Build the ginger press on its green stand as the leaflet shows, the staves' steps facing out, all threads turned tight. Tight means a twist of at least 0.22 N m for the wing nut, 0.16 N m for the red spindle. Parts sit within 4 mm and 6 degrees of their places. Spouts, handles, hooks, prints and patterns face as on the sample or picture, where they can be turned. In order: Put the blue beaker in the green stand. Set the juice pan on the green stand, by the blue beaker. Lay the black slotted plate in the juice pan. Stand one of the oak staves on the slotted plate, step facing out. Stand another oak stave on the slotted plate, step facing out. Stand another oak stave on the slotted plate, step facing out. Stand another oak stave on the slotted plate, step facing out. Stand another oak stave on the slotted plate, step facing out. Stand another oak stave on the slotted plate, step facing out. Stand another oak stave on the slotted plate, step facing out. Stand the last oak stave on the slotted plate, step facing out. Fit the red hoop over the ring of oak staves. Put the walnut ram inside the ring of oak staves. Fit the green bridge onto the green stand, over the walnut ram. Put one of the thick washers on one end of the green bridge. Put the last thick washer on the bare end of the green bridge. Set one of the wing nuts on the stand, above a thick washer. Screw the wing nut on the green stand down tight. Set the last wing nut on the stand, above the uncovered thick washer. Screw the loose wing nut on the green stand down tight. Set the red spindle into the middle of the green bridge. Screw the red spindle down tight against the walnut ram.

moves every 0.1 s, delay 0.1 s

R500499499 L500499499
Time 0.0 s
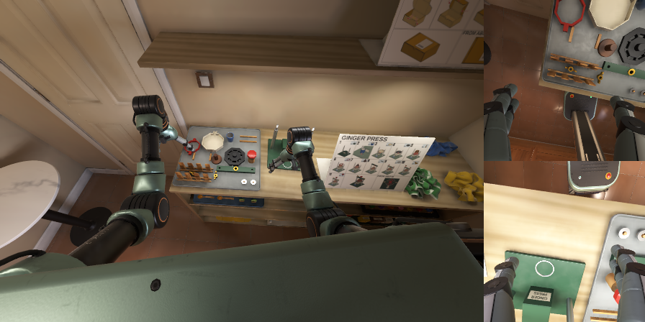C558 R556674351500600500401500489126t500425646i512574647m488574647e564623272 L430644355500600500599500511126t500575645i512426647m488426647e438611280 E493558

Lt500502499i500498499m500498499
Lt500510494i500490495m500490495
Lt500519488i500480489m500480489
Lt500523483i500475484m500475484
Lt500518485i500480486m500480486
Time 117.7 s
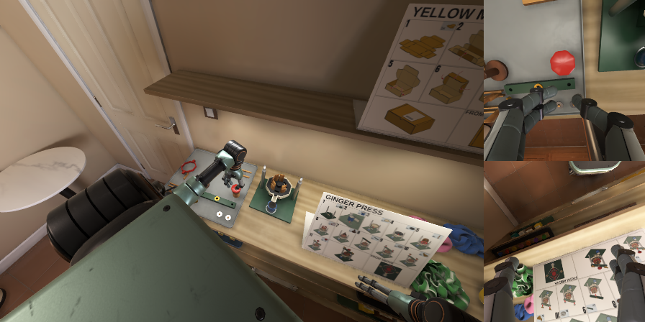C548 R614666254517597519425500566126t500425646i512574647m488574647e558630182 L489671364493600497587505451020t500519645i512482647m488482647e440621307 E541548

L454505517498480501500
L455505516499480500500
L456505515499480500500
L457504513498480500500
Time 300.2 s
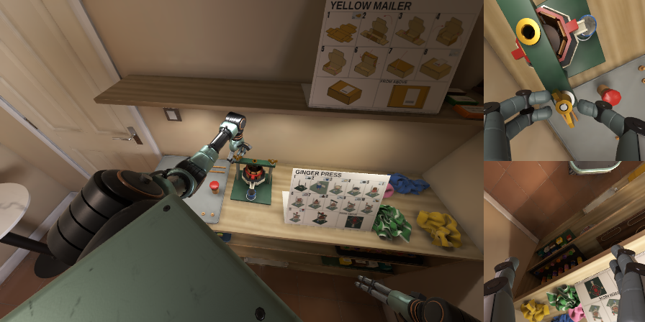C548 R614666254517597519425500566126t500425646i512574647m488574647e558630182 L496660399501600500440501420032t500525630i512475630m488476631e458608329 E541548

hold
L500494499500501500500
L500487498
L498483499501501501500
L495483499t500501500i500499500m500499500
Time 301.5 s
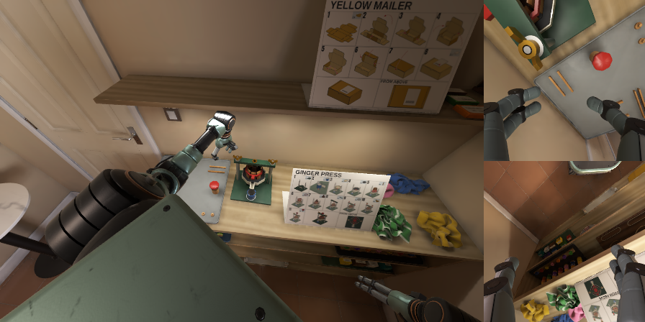C548 R614666254517597519425500566126t500425646i512574647m488574647e558630181 L475654400486598514431500427063t500540640i512460641m488460641e443607327 E541548

L474508459511508511500
L483507461510507509500
L490515469508505507500
L494526477506503505500
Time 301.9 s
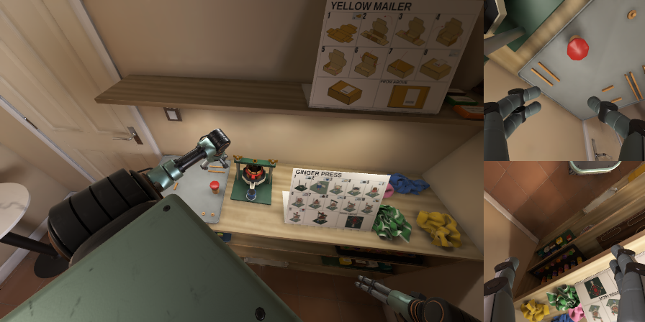C548 R614666254517597519425500566126t500425646i512574647m488574647e558630182 L465657386475591531423501436064t500541640i512460641m488460641e423608315 E541548

L496538484503502503500
L497546489502502502500
L498548492502501502500
L499544495
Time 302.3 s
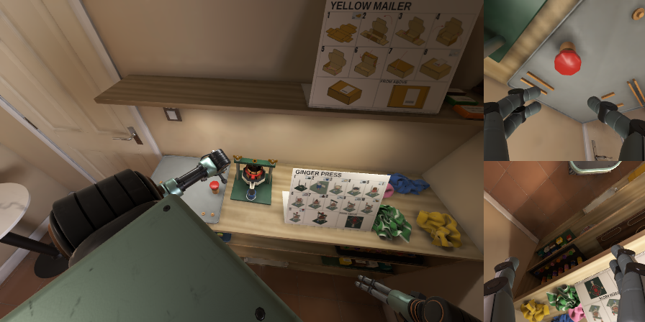C548 R614666254517597519425500566126t500425646i512574647m488574647e558630182 L463674380472589536422500438063t500541640i512460641m488460641e423615303 E541548

L500534497
L500524498
L500512499
hold
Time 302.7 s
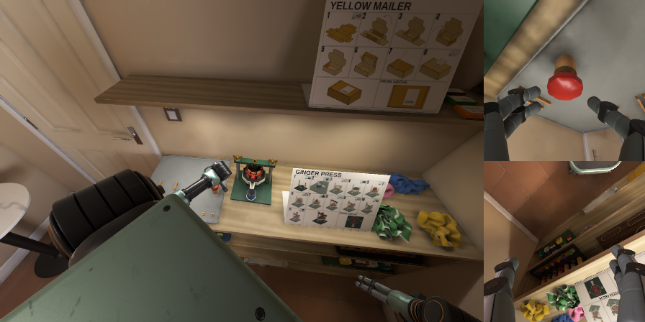C548 R614666254517597519425500566126t500425646i512574647m488574647e558630182 L463688379471588537422500438063t500541640i512460641m488460641e430621297 E541548

hold
L500500499
L499505499
L499511499t500498498i500504495m500504495
L500514498t500495493i500505493m500505493
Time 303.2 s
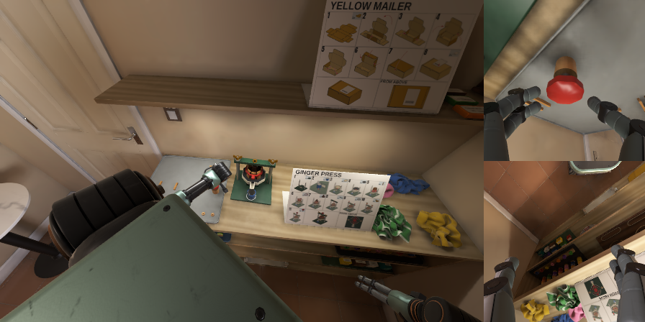C548 R614666254517597519425500566126t500425646i512574647m488574647e558630182 L463689379471588537422500438063t500541640i512460641m488460641e431622297 E541548

L500512498t500496494m500505493
L500506499t500497495i500504493m500504493
L499502499500501500500i500504495m500504496
Lt500499498i500505496m500505497
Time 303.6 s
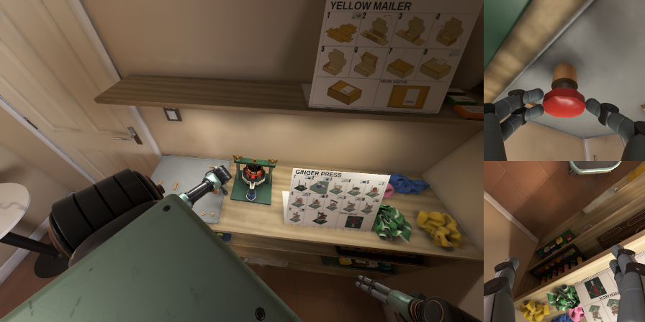C548 R614666254517597519425500566126t500425646i512574647m488574647e558630182 L463694379471588537422500438053t500536634i512466634m488466633e433623296 E541548

Lt500498498i500505499m500505499
L500498499t500501503i500499500m500499500
Lt500495502i500503499m500502499
Lt500489500i500507498m500506498
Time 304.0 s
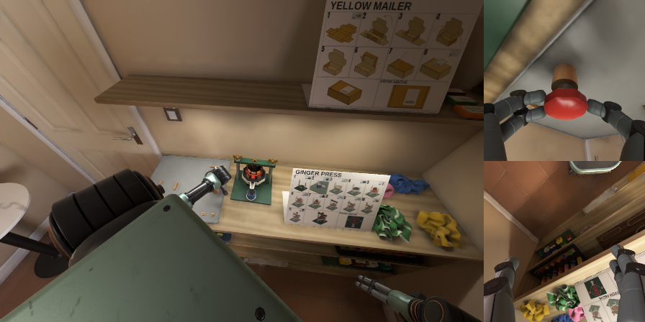C548 R614666254517597519425500566126t500425646i512574647m488574647e558630182 L463694379471588537421500439050t500536632i512469631m488470631e433623296 E541548

Lt500483496i500510497m500510497
L500498499i500510497m500510497
L500491499t500485491i500512496m500512496
L500484500
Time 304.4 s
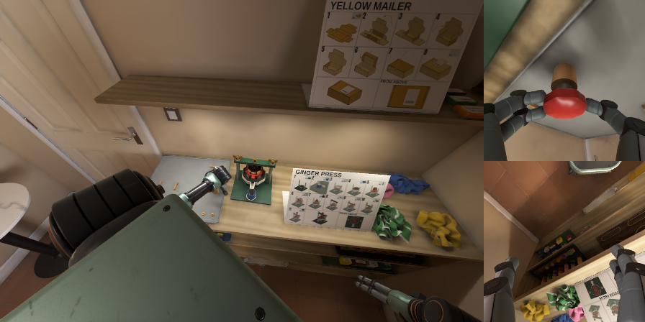C548 R614666254517597519425500566126t500425646i512574647m488574647e558630182 L463694379471588537421500439046t500533634i512470631m488470630e433623296 E541548

L500477499
L500473499
L500470498
L502469497
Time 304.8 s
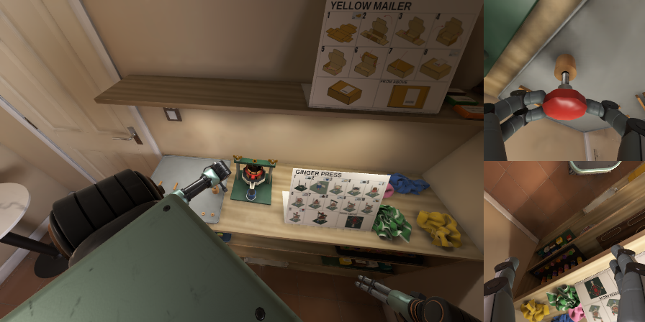C548 R614666254517597519425500566126t500425646i512574647m488574647e558630182 L463684379471588538421500439046t500533632i512470630m488470630e429621297 E541548

L512467495
L524467494t500487495
L538469494499501501500
L546472495
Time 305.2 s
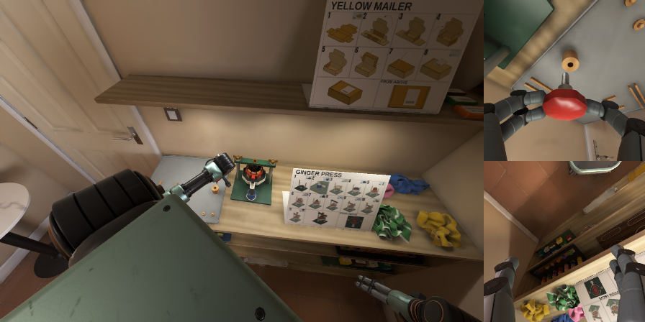C548 R614666254517597519425500566126t500425646i512574647m488574647e558630182 L470672377471588537421500439046t500533632i512470630m488470630e429620300 E541548

L549470496499501501500
L545468497499501502500
L544465500
L543466504499501501500
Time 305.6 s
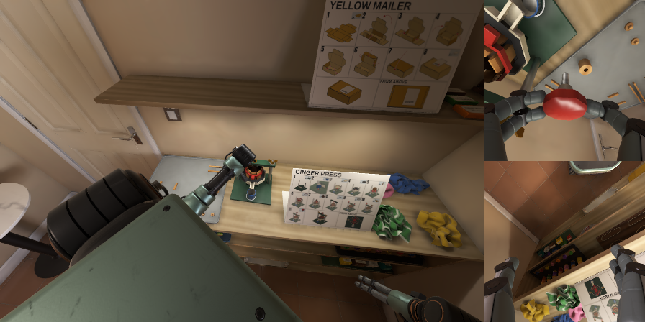C548 R614666254517597519425500566126t500425646i512574647m488574647e557630182 L489659376470588536420497440046t500533632i512470630m488470630e450626299 E541548

L544469509
L545472514
L543478520
L539482526500500500500
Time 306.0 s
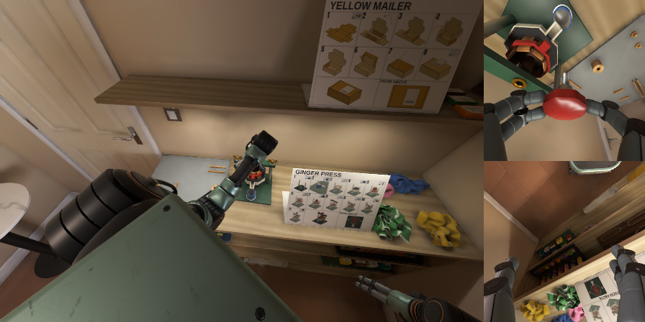C548 R614666254517597519425500566126t500425646i512574647m488574647e558630182 L508647381470589535419496441046t500533632i512470630m488470630e473624304 E541548

L528491528
L517497526
L507501521
L502501514
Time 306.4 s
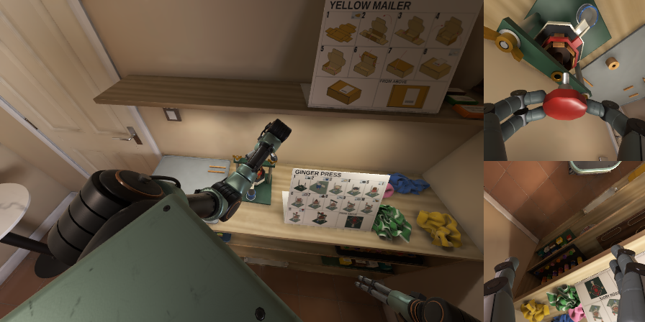C548 R614666254517597519425500566126t500425646i512574647m488574647e557630181 L518645392469589535420496441046t500533632i512470630m488470630e486616312 E541548

L500501507
hold
hold
hold
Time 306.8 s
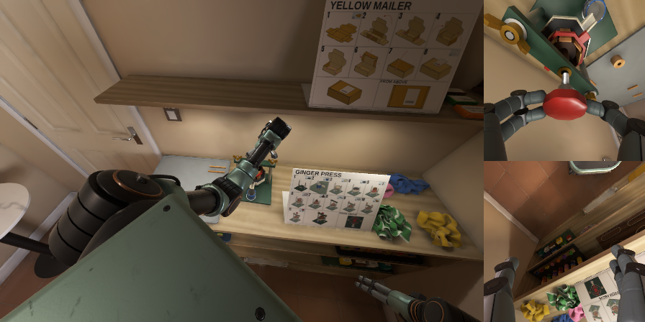C548 R614666254517597519425500566126t500425646i512574647m488574647e557630181 L519645395470589535419496441046t500533632i512470630m488470630e488614315 E541548

hold
L498499500500500497500
L498499500501500495500
L497500500501500496500
L498501499
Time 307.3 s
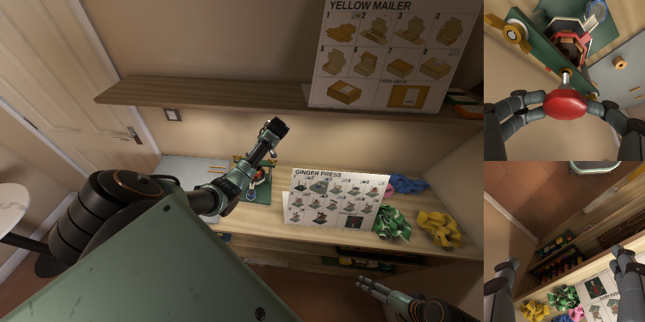C548 R614666254517597519425500566126t500425646i512574647m488574647e557630181 L519645396473589536419499441046t500533632i512470630m488470630e486614315 E541548

L500502499
L501503499
L500504499
L499505499
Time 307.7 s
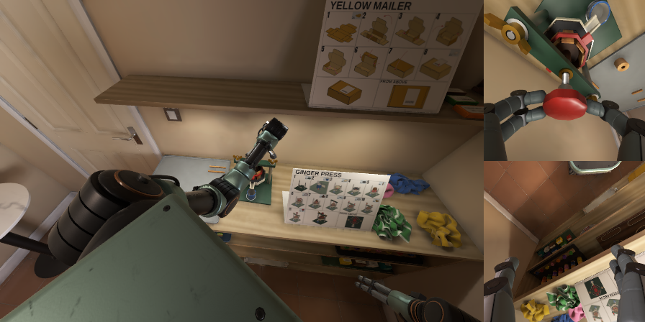C548 R614666254517597519425500566126t500425646i512574647m488574647e557630182 L519647396474590536419501441046t500533632i512470630m488470630e485615315 E541548

L499505498
L499505498
L499505499
L499505499
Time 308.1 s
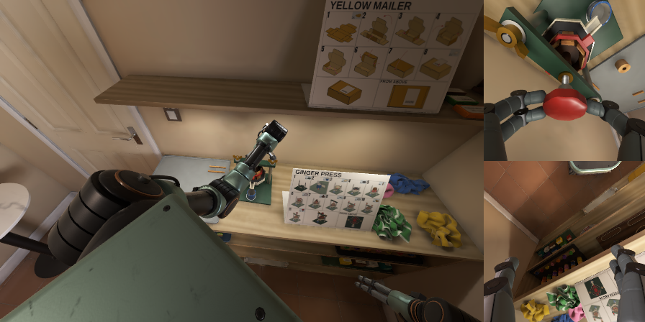C548 R614666254517597519425500566126t500425646i512574647m488574647e557630182 L519649396474590536419500441046t500533631i512470630m488470630e485615314 E541548

L500504499
hold
hold
hold
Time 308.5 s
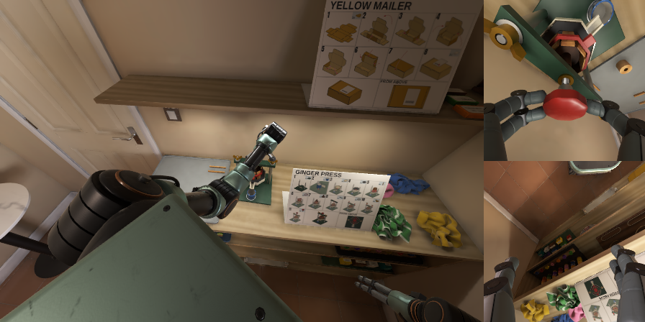C548 R614666254517597519425500566126t500425646i512574647m488574647e558630181 L519651396474590536419501441046t500533631i512470630m488471630e485615314 E541548

L500500497500509500500
L500500497500517500500
L500500497500521500500
L500500497500521500500
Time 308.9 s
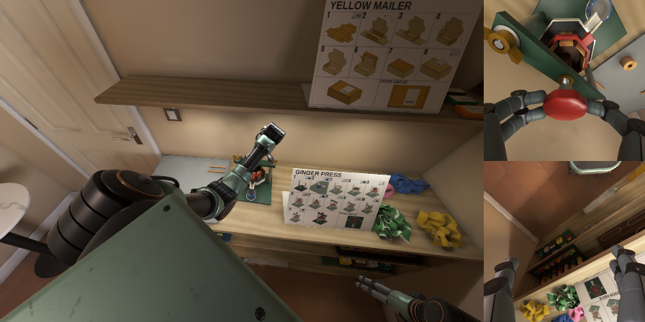C548 R614666254517597519425500566126t500425646i512574647m488574647e557630181 L519651396478590539413501450046t500533631i512470630m488471630e482617313 E541548

L500500497500521500500
L500500497500521500500
L500500497500522500500
L500500497500520500500t500489497i500509497m500509497
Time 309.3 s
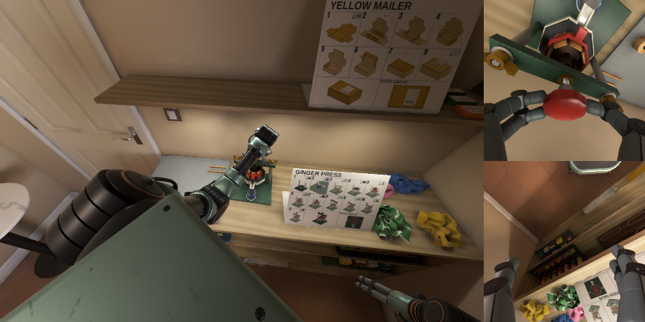C548 R614666254517597519425500566126t500425646i512574647m488574647e558630181 L519651396490590544403501477046t500533631i512470630m488471630e476620311 E541548

L500500497500513500500t500496499i500503499m500503499
Lt500501501i500499500m500499500
Lt500502503i500498500m500498500
Lt500503504i500497502m500497502
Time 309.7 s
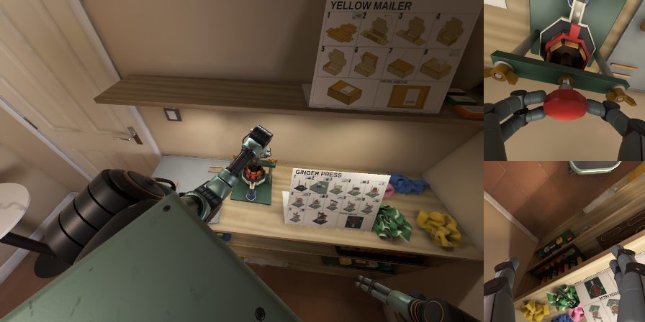C548 R614666254517597519425500566126t500425646i512574647m488574647e558630181 L520651396499589545400501496048t500535632i512470630m488470630e471621311 E541548

Lt500504507i500496505m500496505
Lt500504506i500494508m500494509
Lt500501503m500495507
Lt500500499i500497504
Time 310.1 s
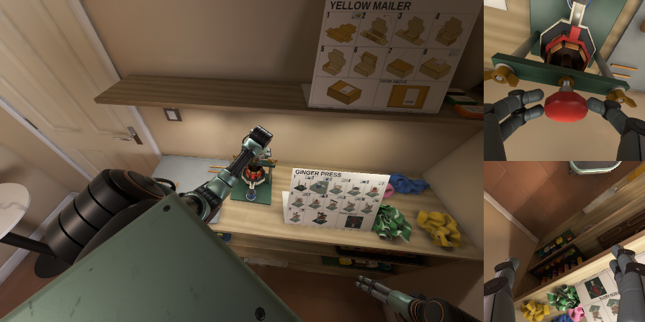C548 R614666254517597519425500566126t500425646i512574647m488574647e557630182 L519651396499590544400501496058t500539638i512465635m488465635e471621311 E541548

Lt500500498m500499500
Lt500499498
hold
Lt500500499
